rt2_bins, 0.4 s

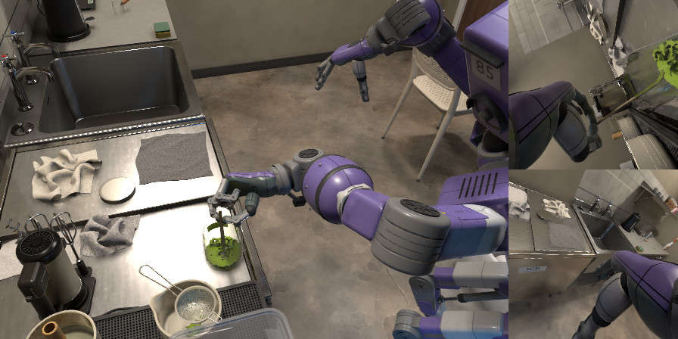R 484 36 263, 0 0 -100, 100 0 0, 96, tips 15 -12 123, 21 106 124, 4 106 125, -13 107 122. L 564 462 168, 3 98 -19, -100 1 -9, 0, tips 18 -38 106, 20 -53 109, 6 -44 63, -10 -43 55. Camera 233 894 787, 37 -65 -67, -87 -50 0

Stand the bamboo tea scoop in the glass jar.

0 128 128 128 128 128 128 0 128 128 128 128 128 128 128 128 128 128 128 128 126 131 110 120 122 128 255 128 128 128 128 128 128 128 128 128 128 128 128
